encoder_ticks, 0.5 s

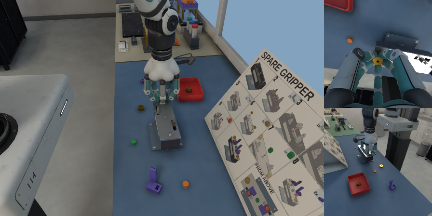R joints -44 29 116 0 34 171, 396 329 101, 0 0 -100, -59 -81 0, 19, tips 0 -18 146, 16 -5 146, 11 14 146, -10 14 146, -16 -5 146. Torso joints 760. Camera 364 -261 548, 4 77 -64, 100 -6 0
1542,2383,3370,2044,2438,3995,19,0,-18,146,16,-5,146,11,14,146,-10,14,146,-16,-5,146,760

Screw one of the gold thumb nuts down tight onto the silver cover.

1542,2373,3373,2042,2446,3758,23,0,-20,146,17,-5,146,12,16,146,-11,16,147,-19,-7,145,760
